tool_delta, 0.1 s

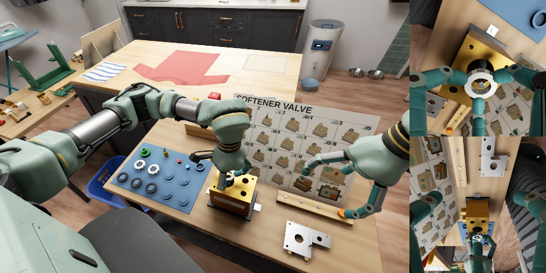R 258 408 224, -26 96 11, -78 -14 -61, 110, tips 0 -63 147, 55 31 147, -55 31 147. L 29 515 319, -1 100 0, -61 -1 80, 37, tips 0 31 134, 22 -11 132, -22 -11 132. Base. Camera 651, -6 72 69, 100 8 0

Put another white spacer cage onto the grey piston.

R500500500500500500499i500500500m500500500 L500501524500500500485t500497499i493503497m507503496 B500500500
